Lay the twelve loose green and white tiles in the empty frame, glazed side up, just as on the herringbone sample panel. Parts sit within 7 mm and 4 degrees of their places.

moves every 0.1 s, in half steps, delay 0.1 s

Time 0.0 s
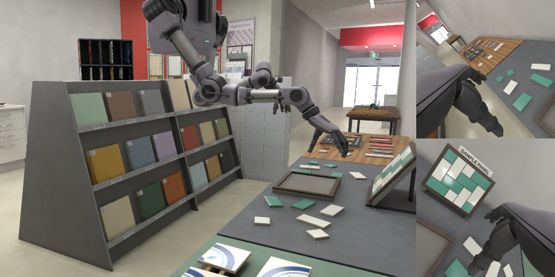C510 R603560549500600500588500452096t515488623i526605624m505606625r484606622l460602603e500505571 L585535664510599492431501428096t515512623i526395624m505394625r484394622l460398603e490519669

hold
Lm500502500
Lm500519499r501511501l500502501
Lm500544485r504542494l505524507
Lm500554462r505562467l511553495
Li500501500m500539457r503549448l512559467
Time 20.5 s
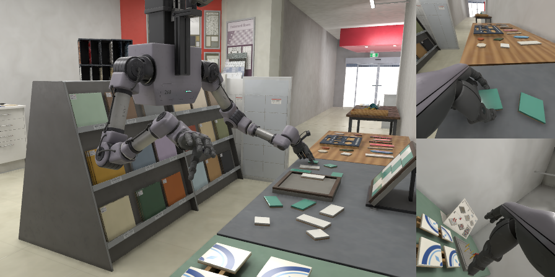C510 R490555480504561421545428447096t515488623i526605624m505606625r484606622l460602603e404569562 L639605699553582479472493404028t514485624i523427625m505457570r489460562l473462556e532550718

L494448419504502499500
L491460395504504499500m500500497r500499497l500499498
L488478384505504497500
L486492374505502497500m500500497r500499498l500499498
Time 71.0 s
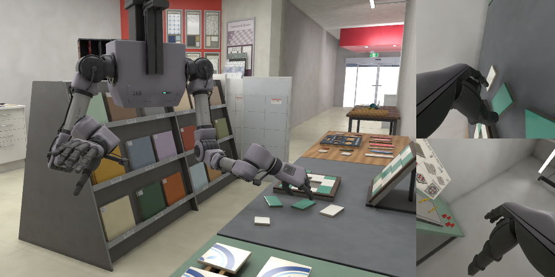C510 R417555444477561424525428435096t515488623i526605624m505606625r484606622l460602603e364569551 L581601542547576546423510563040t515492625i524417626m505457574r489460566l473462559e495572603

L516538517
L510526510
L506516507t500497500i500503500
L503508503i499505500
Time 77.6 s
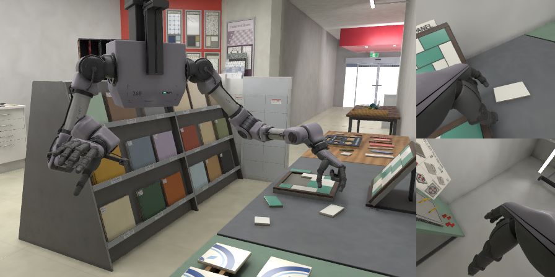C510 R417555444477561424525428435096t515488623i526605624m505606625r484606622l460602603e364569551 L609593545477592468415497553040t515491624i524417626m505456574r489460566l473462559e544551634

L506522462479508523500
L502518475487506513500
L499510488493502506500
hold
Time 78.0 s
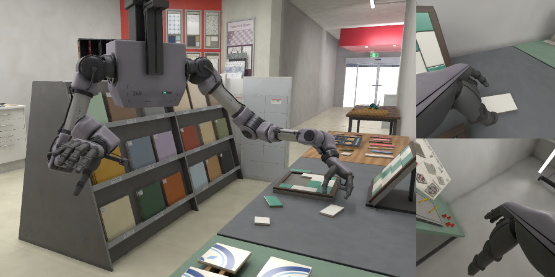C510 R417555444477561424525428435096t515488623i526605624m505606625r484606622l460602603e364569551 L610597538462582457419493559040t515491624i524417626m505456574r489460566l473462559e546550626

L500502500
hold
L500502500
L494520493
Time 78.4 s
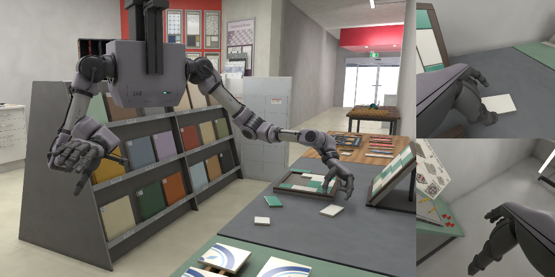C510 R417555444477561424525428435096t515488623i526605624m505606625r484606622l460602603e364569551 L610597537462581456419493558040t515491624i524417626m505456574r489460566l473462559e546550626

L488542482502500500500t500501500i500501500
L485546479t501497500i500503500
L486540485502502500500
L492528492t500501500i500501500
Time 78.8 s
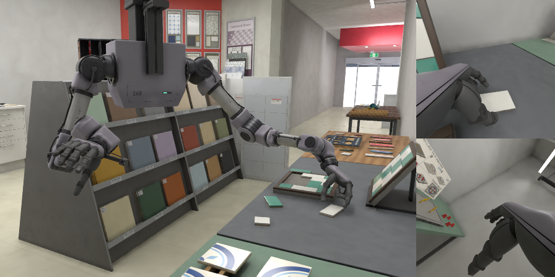C510 R417555444477561424525428435096t515488623i526605624m505606625r484606622l460602603e364569551 L607605534461582457419493558038t515490624i524418626m505456574r489460566l473462559e543553620

L497518495t500496500i500505499m500500499l500500499
L497510497t500499500i500502500m500500501l500500501
L498506498t500496500i500505500m500500501l500500501
Lt500496500i500504500
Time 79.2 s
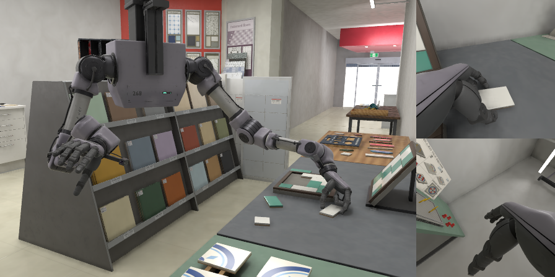C510 R417555444477561424525428435096t515488623i526605624m505606625r484606622l460602603e364569551 L606608533461582458420493559033t515488624i523422625m505456574r489460566l473462560e542554618

Li500505500
Lt500496500i500505500
Lt499500500i500501500
Lt500496499i500505499m500500499l500500499
Lt500490499i499509498m500500497r500500497l500500497
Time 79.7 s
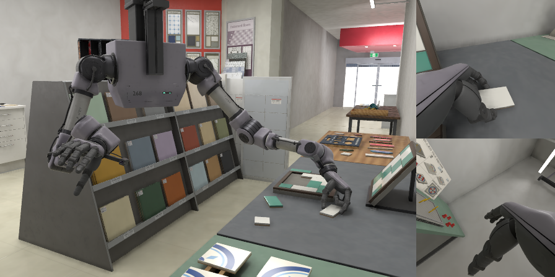C510 R417555444477561424525428435096t515488623i526605624m505606625r484606622l460602603e364569551 L606608533462582458420493559030t515485624i523424626m505456574r489460566l473462560e542554618

Lt501487498i499513497
L497492503500498500500i499512498m500500497r500500497l500500497
L495478505500494500500t500486498i499512498m500500497r500500497l500500498
L495458515500486500500t501487498m500500497l500500498
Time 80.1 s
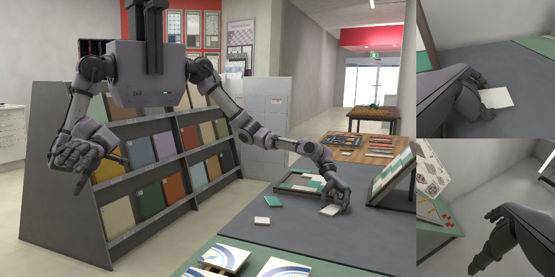C510 R417555444477561424525428435096t515488623i526605624m505606625r484606622l460602603e364569551 L606606533462582457418493557027t514484624i523426625m505456570r489460562l473462556e541554620

L494444526500478502500i499513498m500500497r500500497l500500498
L485446542501468504500
L480456556501456504500t503488499m500500497r500499497l500499498
L476474565501448504500
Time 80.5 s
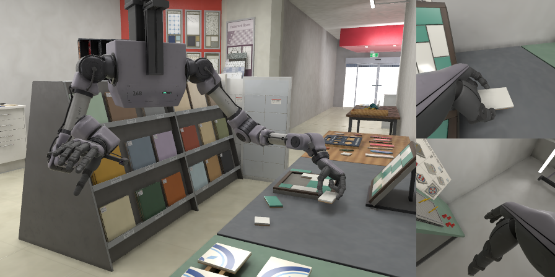C510 R417555444477561424525428435096t515488623i526605624m505606625r484606622l460602603e364569551 L603595542472582450407491536027t514483624i523426626m505456567r489460558l473462554e539554637

L474490567501444504500m500500497r500499498l500499498
L474498567501444506500
L474500567499442506500
L475502569499442506500t503487498m500499498r500498499l500499499
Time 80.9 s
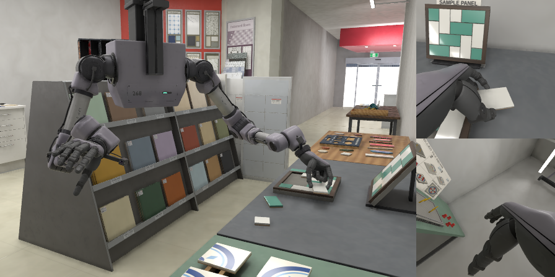C510 R417555444477561424525428435096t515488623i526605624m505606625r484606622l460602603e364569551 L598594556493582443401487495028t514484624i523426626m505456564r488459557l473461552e533554653

L475502569499442506500
L475502569499442504500
L474502567499440504500
L476504565499442506500
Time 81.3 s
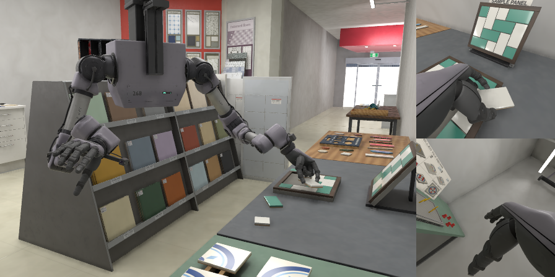C510 R417555444477561424525428435096t515488623i526605624m505606625r484606622l460602603e364569551 L593593571515581444413484453028t515484624i523426626m505455562r488457556l472460551e526555660

L476504565499442506500
L476502565499442506500
L476502565499442504500
L478504558499446504500
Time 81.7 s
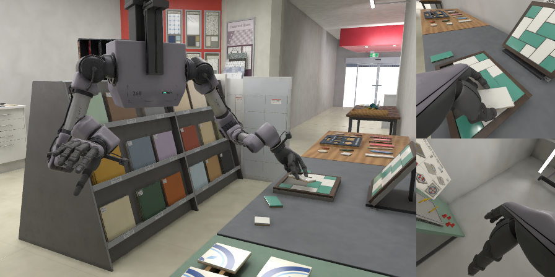C510 R417555444477561424525428435096t515488623i526605624m505606625r484606622l460602603e364569551 L589593585535581453440480422028t515484624i523426626m505455562r488457556l472460551e521557661

L481506552499452504500
L486510538498464502500
L489516525498476502500
L495520513500488502500
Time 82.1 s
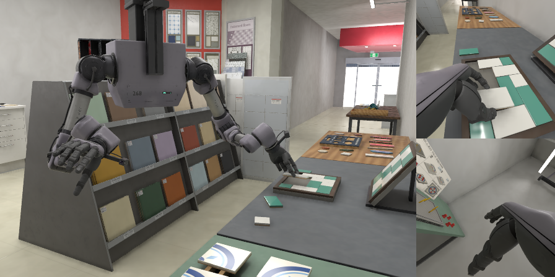C510 R417555444477561424525428435096t515488623i526605624m505606625r484606622l460602603e364569551 L586595594545581462464477409028t515484624i523426626m505455562r488457556l472460551e518559661

L499518504
L500510502500498500500
hold
L500500500
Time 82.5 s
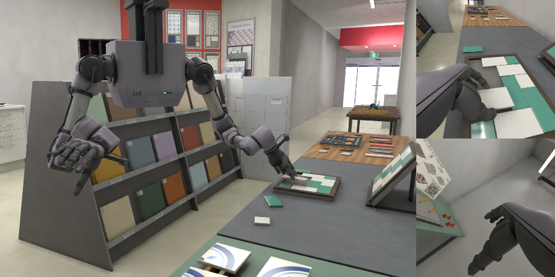C510 R417555444477561424525428435096t515488623i526605624m505606625r484606622l460602603e364569551 L586598595546581463467478408028t515484624i523426626m505455562r488457556l472460551e517560660

hold
hold
hold
L502506498500500502500
L503510495499500504500
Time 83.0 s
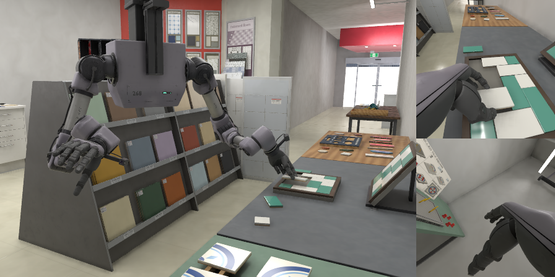C510 R417555444477561424525428435096t515488623i526605624m505606625r484606622l460602603e364569551 L586598595546581464467478408028t515484624i523426626m505455562r488457556l472460551e516560660

L502514498
L500516500
L498516500
L500512498t502490499i499510498
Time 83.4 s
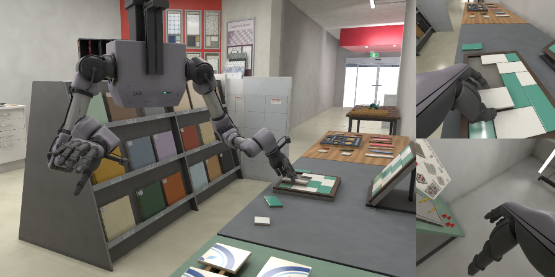C510 R417555444477561424525428435096t515488623i526605624m505606625r484606622l460602603e364569551 L586601595544582463467477409028t515484624i523426626m505455562r488457556l472460551e515561659

L502506498t501497500i500503500
L500502498t500501500i500499500
hold
Lt500501500i500499500
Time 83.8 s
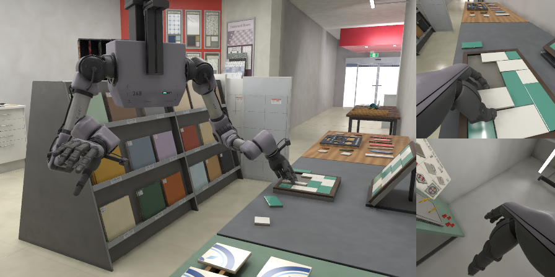C510 R417555444477561424525428435096t515488623i526605624m505606625r484606622l460602603e364569551 L586603594544582463467477409030t515485624i523424626m505455562r488457556l472460551e515562658

Lt500501500i500498500m500500501r500501501l500500501
Lt500504500i500495500m500501505r500502504l500501503
Lt500507500i501492500m500501506r500502506l500501504
Lt500505500i501491500m500500506r500502506l500501505
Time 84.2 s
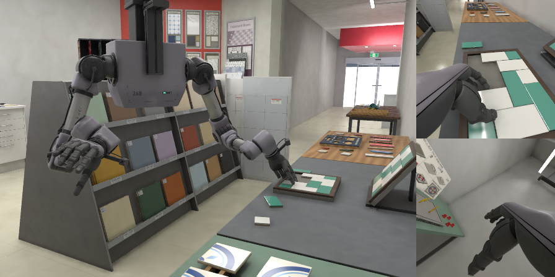C510 R417555444477561424525428435096t515488623i526605624m505606625r484606622l460602603e364569551 L586602594544582463467477409035t515489624i523421626m505456567r488459559l473461554e515562658

Li501492500m500500506r500501505l500501504
L500500500i501493500m500500505r500500504l500501504
L500490500r500500503
L500476498500500498500i500496499m500500502
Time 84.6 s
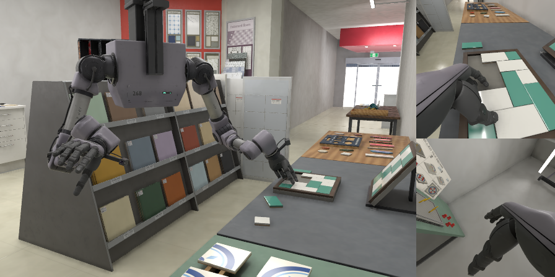C510 R417555444477561424525428435096t515488623i526605624m505606625r484606622l460602603e364569551 L586601594544582463467477409042t515491624i524413626m505456573r489460565l473462559e515562658

L505462495500502498500i500501500
L513458487502506500500i500503500
L533466472504512499500i499504500
L549478454503520497500
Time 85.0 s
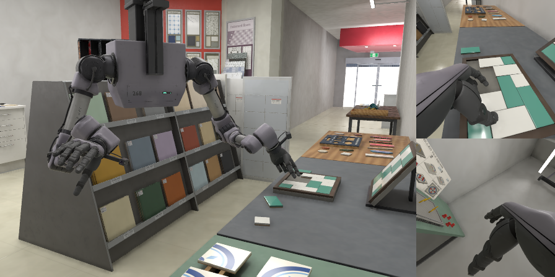C510 R417555444477561424525428435096t515488623i526605624m505606625r484606622l460602603e364569551 L589594591544582462463478410041t515492624i524415626m505456574r489460566l473462559e521560657

L567492435505528495500i500501500
L581498424507536494500
L590500416506540492500
L593498413506540492500
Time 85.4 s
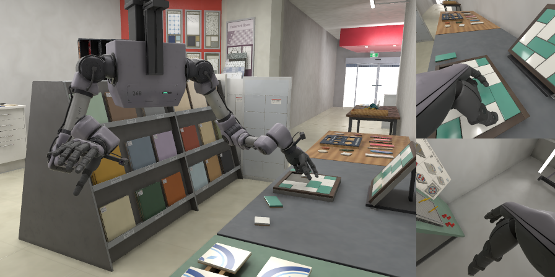C510 R417555444477561424525428435096t515488623i526605624m505606625r484606622l460602603e364569551 L605593575536582456441484421040t515491624i524416625m505456574r489460566l473462559e527561643

L593500413506540490500
L591500414504538491500
L578500427502532491500
L562498441503528493500
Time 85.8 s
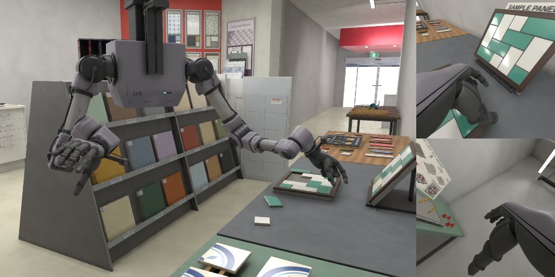C510 R417555444477561424525428435096t515488623i526605624m505606625r484606622l460602603e364569551 L624592557528582450421490440040t515491624i524416625m505456574r489460566l473462559e534560625

L542500460503520495500
L525500476501512496500
L510502490
hold
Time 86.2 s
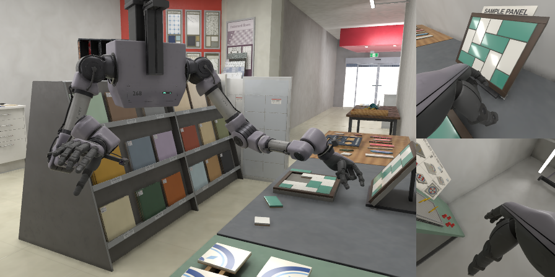C510 R417555444477561424525428435096t515488623i526605624m505606625r484606622l460602603e364569551 L631592551524582448414493449040t515491624i524416625m505456574r489460566l473462559e537558618

hold
B500500501
L500500498 B500498507
B502494517
L500500500 B503490529
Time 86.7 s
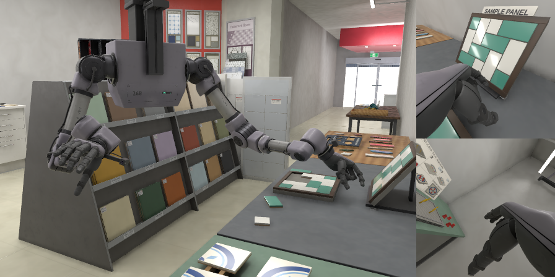C510 R419555444478561424525428435096t515488623i526605624m505606625r484606622l460602603e364569548 L631592553526582449415493447040t515491624i524416625m505456574r489460566l473462559e535558620

B505487541
B506483553
B507480561
B508477569
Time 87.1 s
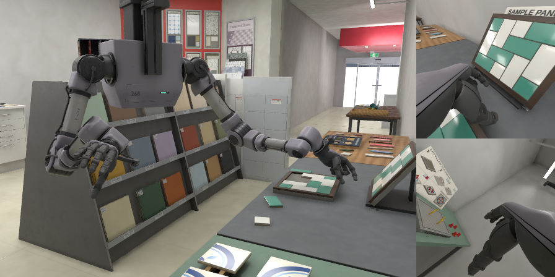C510 R436555438488561422534428439096t515488623i526605624m505606625r484606622l460602603e369569534 L632592576532582453423493436040t515491624i524416625m505456574r489460566l473462559e527558630

B508476573
B509475577
B509475575
B509475576
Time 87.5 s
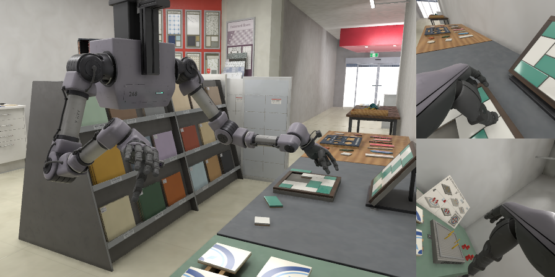C510 R466555435506561421547428448096t515488623i526605624m505606625r484606622l460602603e380569513 L626592613542582461439493421040t515491624i524416625m505456574r489460566l473462559e512558642

B508477571
B508479566
B507481559
B506484549
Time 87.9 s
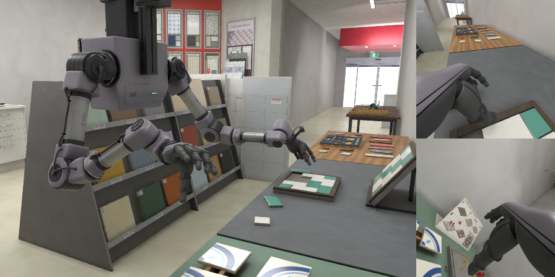C510 R495555438522561424556428459096t515488623i526605624m505606625r484606622l460602603e393569497 L614592645549582470457493410040t515491624i524416625m505456574r489460566l473462559e496558650

B504487540
B503491527
B501495515
hold
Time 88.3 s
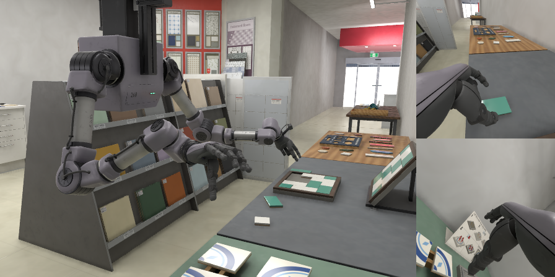C510 R509555442531561427561428466096t515488623i526605624m505606625r484606622l460602603e400569490 L605592661552582476467493406040t515491624i524416625m505456574r489460566l473462559e489558653

hold
hold
hold
hold
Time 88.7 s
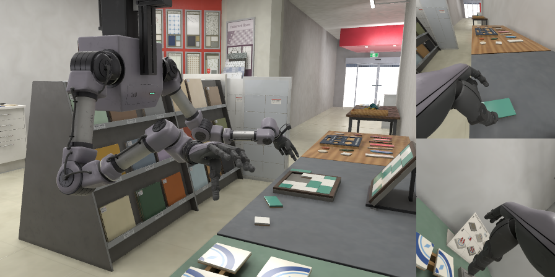C510 R509555442531561427561428466096t515488623i526605624m505606625r484606622l460602603e400569490 L605592661552582476467493406040t515491624i524416625m505456574r489460566l473462559e489558653

hold
L503516497
L508534492
L512550489
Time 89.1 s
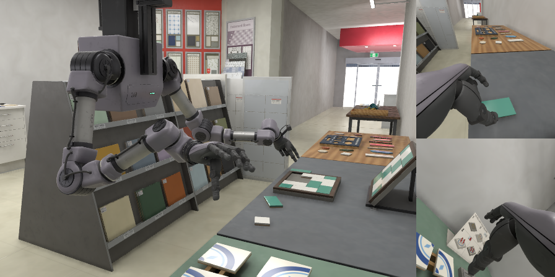C510 R509555442531561427561428466096t515488623i526605624m505606625r484606622l460602603e400569490 L606596661552582476468493406040t515491624i524416625m505456574r489460566l473462559e490558650

L514556489i500502500
L514548491t500497500i500504500
L512538491
L511526493t500497500
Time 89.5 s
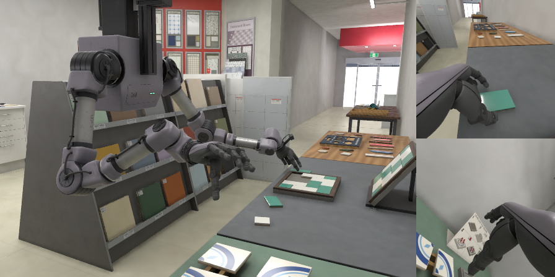C510 R509555442531561427561428466096t515488623i526605624m505606625r484606622l460602603e400569490 L609606658552582476467493406037t515489624i524419625m505456574r489460566l473462559e493558644

L507516496i499504500
L504508499t500501500i500501500
L502504500t500498500i500504500
Lt500496500i500505500
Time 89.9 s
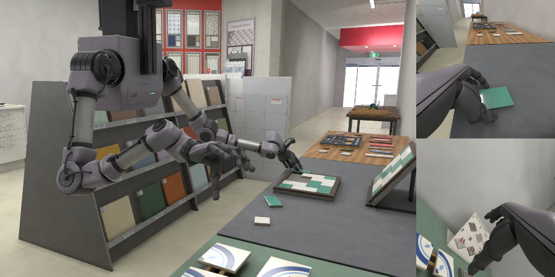C510 R509555442531561427561428466096t515488623i526605624m505606625r484606622l460602603e400569490 L610608658552582476467493406035t515489624i523422626m505456574r489460566l473462559e495558642

hold
L500504500500500500500t500495500i500499500
Li500498500
Lt499495500
hold
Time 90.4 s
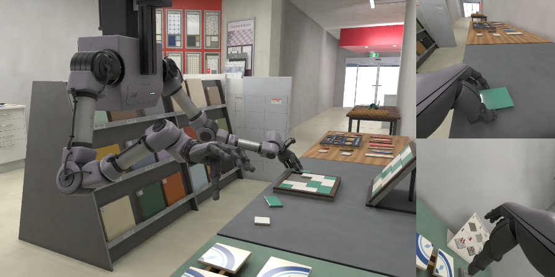C510 R509555442531561427561428466096t515488623i526605624m505606625r484606622l460602603e400569490 L610608658552582476467493406031t515486625i523424625m505456574r489460566l473462559e495558642

Lt499495500
Lt500495500
Lt499494500
hold
Lt500496500i500503500
L498502502t500492499i500508499m500500498r500500498l500500498
L496492501502502502500t500487498i499513498m500500497r500500497
L496478499502504502500t500486498m500500497r500500497l500500497
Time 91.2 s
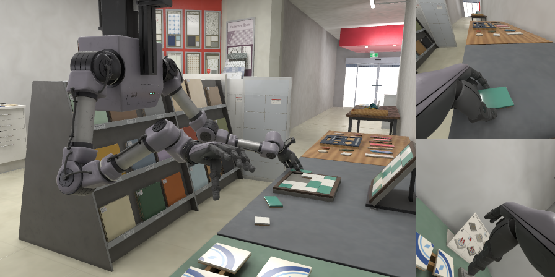C510 R509555442531561427561428466096t515488623i526605624m505606625r484606622l460602603e400569490 L610608658552582476467493406028t515483625i523425626m505456572r489460564l473462558e495558642

L498458490502512500500t501486498i499513498m500500497r500500497
L498444480502520500500t502486498m500500497r500500497l500500498
L494444466502534498500m500500497r500500497l500500498
L494456456503544497500t503486498i499514497m500500497r500500497l500500498
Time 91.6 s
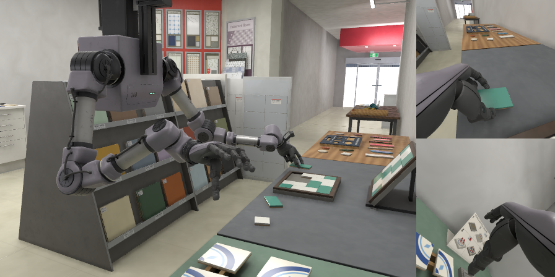C510 R509555442531561427561428466096t515488623i526605624m505606625r484606622l460602603e400569490 L609598653548582469453495412027t514483625i523425626m505456569r489460560l473462555e491559647

L492472448503552497500
L493488444503556497500m500500497r500499497l500499498
L493498444501558496500
L493500442501558496500m500500497l500499498
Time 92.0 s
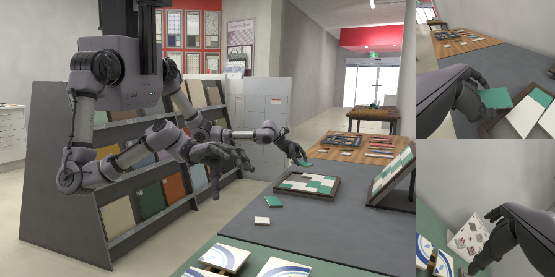C510 R509555442531561427561428466096t515488623i526605624m505606625r484606622l460602603e400569490 L607594641534582455422498438027t514483625i523425626m505456565r488459557l473461553e488559652

L493500442501558494500m500499498r500498499l500499498
L493498442501558494500
L495498442501558496500
L497498441499556496500
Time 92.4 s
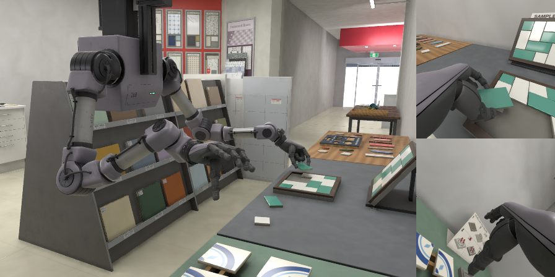C510 R509555442531561427561428466096t515488623i526605624m505606625r484606622l460602603e400569490 L604594627516582445403503476028t514483625i523425626m505455563r488457556l472460551e490557654

L494500440499558494500
L494500440499558494500
L495500444497552497500
L497500451497544497500
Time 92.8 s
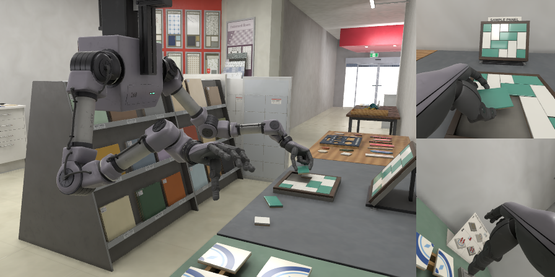C510 R509555442531561427561428466096t515488623i526605624m505606625r484606622l460602603e400569490 L602594614495581442402507517028t514483625i523425626m505455563r488457556l472460551e499552649

L496506466498532498500t504486497l500499500
L497514476498522500500
L499516488500512500500
L501514496
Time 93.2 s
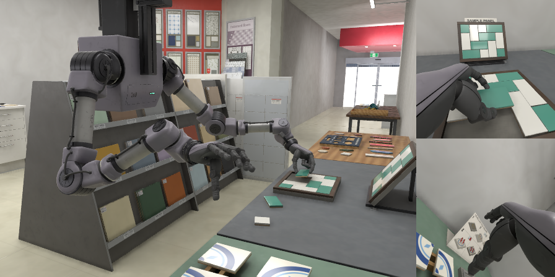C510 R509555442531561427561428466096t515488623i526605624m505606625r484606622l460602603e400569490 L601597609486581443407508535028t516483624i523425626m505455563r488457556l472460551e506548644

L500508500500500500500
hold
hold
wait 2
L500500500
